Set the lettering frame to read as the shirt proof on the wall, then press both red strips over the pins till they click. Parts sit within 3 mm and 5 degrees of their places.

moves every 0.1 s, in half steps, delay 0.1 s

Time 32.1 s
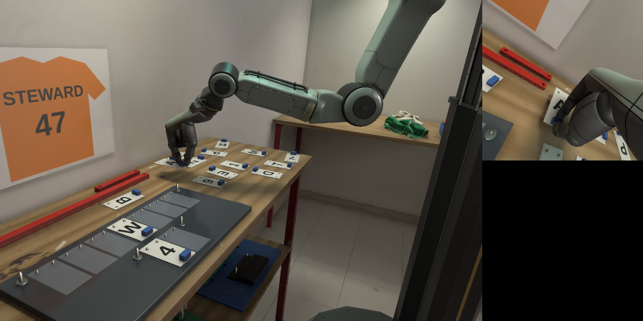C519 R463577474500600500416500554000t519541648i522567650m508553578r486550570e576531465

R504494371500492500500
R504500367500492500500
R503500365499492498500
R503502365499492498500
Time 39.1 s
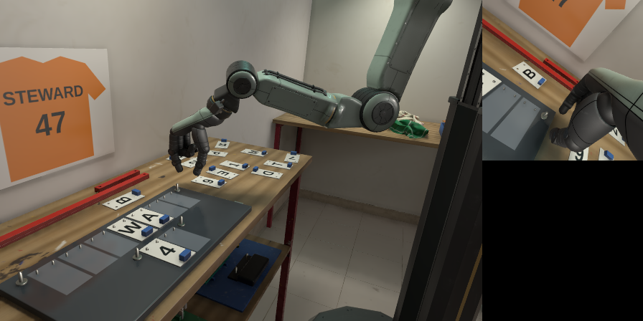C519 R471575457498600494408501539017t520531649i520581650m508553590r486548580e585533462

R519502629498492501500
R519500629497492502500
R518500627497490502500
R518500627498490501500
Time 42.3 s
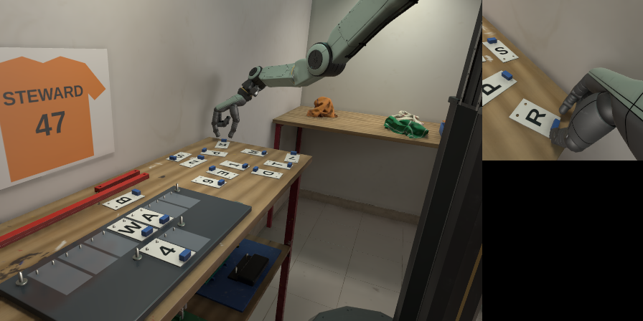C519 R488585579498598481400500509017t519531649i520581650m508553590r486548580e567507524

R500512500t500505499i500495499m500500499r500500499
R500516500t500502500i500498500r501500500
R499518498t500502500i500497500
R499514498t501505499i501494499m500500498r500500499
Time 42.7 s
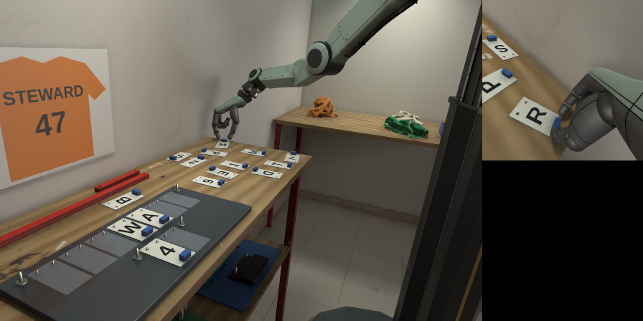C519 R488587579498598481400500509013t520534648i520578650m508552589r486548579e567506525

R500506500t500501500i500498500m500500501r499500500
Rt500499500i500502500m500500501
Rr500500501
hold
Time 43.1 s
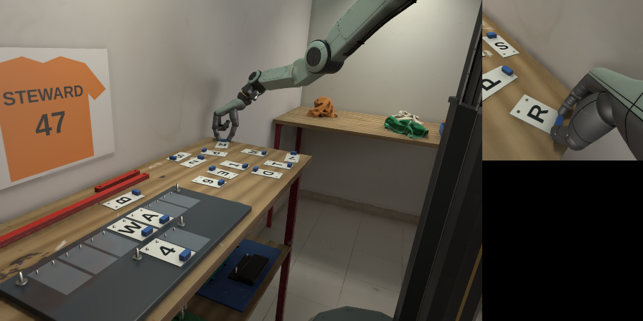C519 R488589579498598481400500509010t520535648i521577650m508552589r486548579e566505526

R500502500
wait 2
Rt500501500i500499500
R500500500t500505500i500496500
hold
Rt500499500i500496500
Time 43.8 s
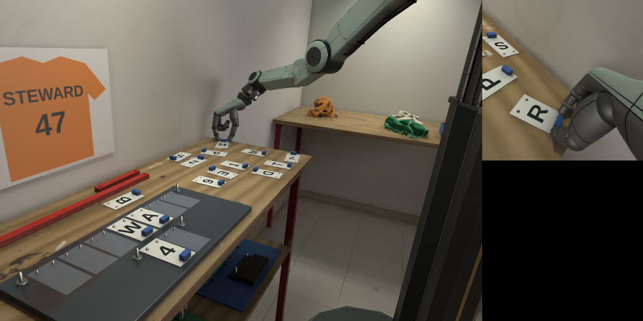C519 R488589579498598481400500509012t520534648i521577650m508553589r487548580e566505526

Rt500502499i500498499
Rt501507498i501494498m500500498r500500498
Rt501513497i501490497m500500496r500500496
Rt501513497i502489497
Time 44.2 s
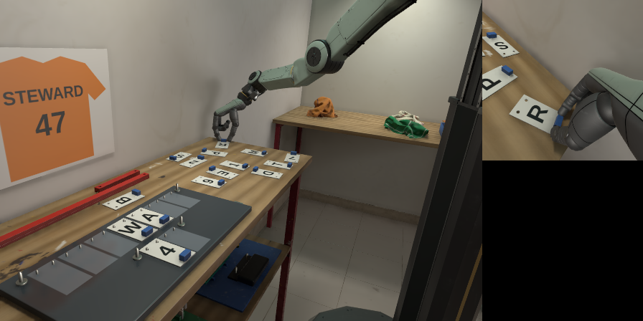C519 R488589579498598481400500509010t519535648i521575650m508553589r487548579e566505526

Rt501513497m500500496r500500496
Rm500500496r500500497
Rm500500496r500500497
R500494500m500500496r500501497
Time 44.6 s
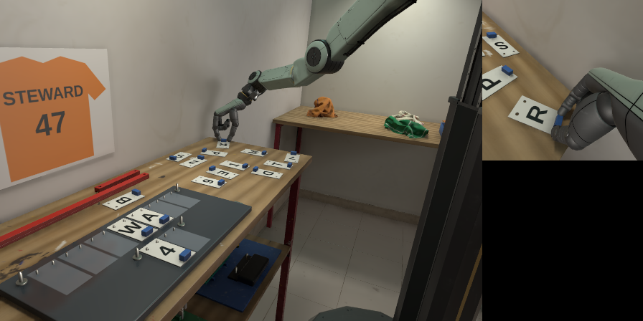C519 R488589579498598481400500509009t518535649i522574650m508553584r487548574e566505526

R500488500
R500480500m500500496r500501497
R501472497
R498462485500504500500m500500497r500501497
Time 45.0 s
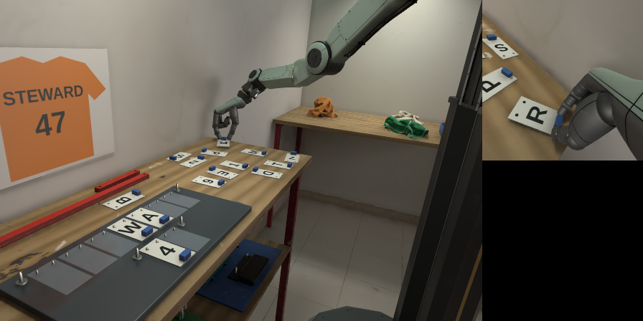C519 R488586579498598481400500509009t518535649i522574650m508553579r486550570e567507524

R497458472500510500500m500501498
R498468457500514500500
R496476446500518500500t503513497m500501499r500501499
R493480439497520499500
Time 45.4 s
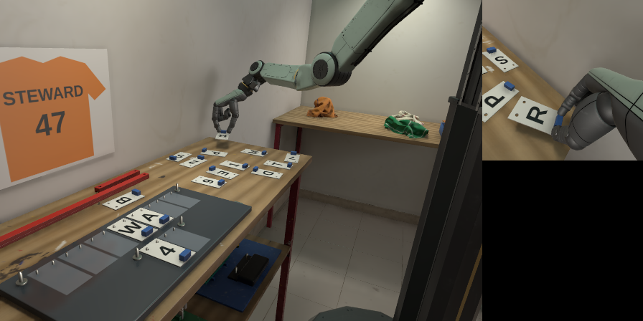C519 R488578574497598482401500516009t518536649i522574650m508554576r486550568e571515516

R492486428497524499500
R491494412500530500500
R491500400500534500500
R489502392500536500500
